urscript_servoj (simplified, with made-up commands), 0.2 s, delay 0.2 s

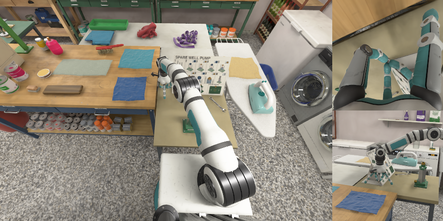R joints -19 78 38 -5 63 96, 764 218 54, 3 -8 -100, 27 -96 8, 8, tips 0 -12 132, 102 -33 138, 7 9 132, -8 10 132, -101 -33 139. Torso joints 814. Base. Camera 14 191 887, 53 2 -84, 3 -100 0
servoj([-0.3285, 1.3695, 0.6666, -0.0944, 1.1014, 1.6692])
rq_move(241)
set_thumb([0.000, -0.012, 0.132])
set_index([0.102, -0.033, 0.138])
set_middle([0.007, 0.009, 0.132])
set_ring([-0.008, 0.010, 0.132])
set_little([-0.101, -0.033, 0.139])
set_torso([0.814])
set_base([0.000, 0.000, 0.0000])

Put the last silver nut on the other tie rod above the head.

servoj([-0.3071, 1.0780, 1.0515, -0.0965, 0.9999, 1.4914])
rq_move(255)
set_thumb([0.000, -0.009, 0.129])
set_index([0.094, -0.030, 0.143])
set_middle([0.004, 0.006, 0.129])
set_ring([-0.005, 0.006, 0.129])
set_little([-0.094, -0.031, 0.143])
set_base([0.000, 0.000, 0.0001])
